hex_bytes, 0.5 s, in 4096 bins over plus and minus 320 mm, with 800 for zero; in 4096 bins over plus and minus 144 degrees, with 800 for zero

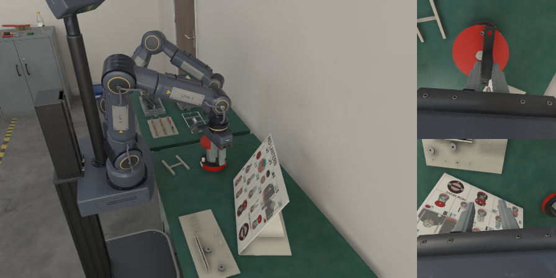R 28 672 939, 0 100 0, -49 0 87, 39. L 26 771 1331, 0 100 0, 95 0 33, 17. Base. Camera 983, -1 53 85, 100 1 0

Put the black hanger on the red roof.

7FE800801800800800A467E67C4844800800800E60800800800
